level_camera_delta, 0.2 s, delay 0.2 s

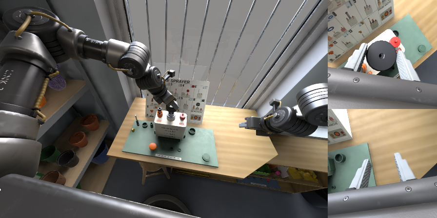R 396 453 312, 8 86 51, 99 0 -16, 48. L 42 400 415, 46 85 28, 52 0 -86, 59. Base. Camera 686, 0 73 68, 100 0 0

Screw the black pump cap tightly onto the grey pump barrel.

R499500500 L500530500500500499490 B500500500
